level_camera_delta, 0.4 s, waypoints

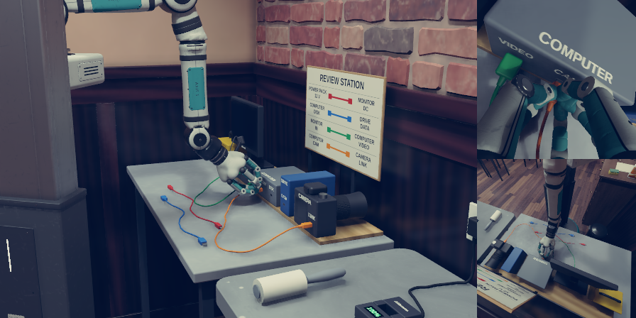R 51 497 1620, 70 68 22, 5 26 -96, 5, tips 0 -8 142, 7 -2 141, 5 7 141, -3 13 143, -11 -9 144. Base. Camera 550, 0 24 97, 100 1 0

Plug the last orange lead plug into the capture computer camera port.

R505500502504500490508t500517487i476507479m485479479r514472475l528516475 B500500500
